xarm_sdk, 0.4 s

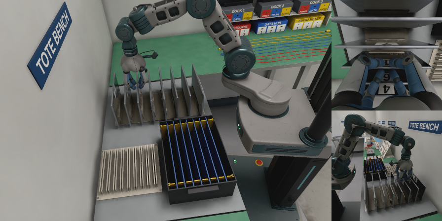R 620 -84 158, 0 0 -100, 52 85 0, 23, tips 0 -21 157, 21 0 157, 0 21 157, -21 0 157. Base. Camera 346 710 795, 13 -70 -70, -99 -12 -7
arm.set_servo_cartesian([619.5, -84.0, 158.0, -180.0, -0.1, 148.4])
arm.set_gripper_position(124)
arm.move_thumb(0.0, -21.2, 157.1)
arm.move_index(20.9, 0.0, 157.0)
arm.move_middle(0.0, 21.1, 157.4)
arm.move_ring(-21.2, 0.0, 157.2)
base.move(0.0, 0.0, 0.0)

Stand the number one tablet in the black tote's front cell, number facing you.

arm.set_servo_cartesian([619.6, -84.7, 156.5, -180.0, 0.0, 148.4])
arm.set_gripper_position(75)
arm.move_thumb(0.0, -17.2, 157.1)
arm.move_index(16.9, 0.0, 157.0)
arm.move_middle(0.0, 16.2, 157.4)
arm.move_ring(-17.2, 0.0, 157.2)
base.move(-0.1, 0.0, 0.0)
